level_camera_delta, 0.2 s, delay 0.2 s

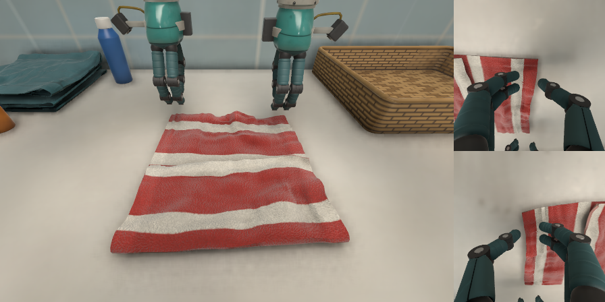R 105 178 360, 1 100 2, 0 2 -100, 29, tips 0 -23 144, 12 23 146, -12 24 146. L -101 172 372, -1 100 0, 4 0 100, 29, tips 0 23 144, 12 -24 146, -12 -24 146. Base. Head 0 42. Camera 245, 0 67 74, 100 0 0

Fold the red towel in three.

R495528503499499499502t500498502i500501501m500500501 L501533501500500500503t500503502i500500501m500500501
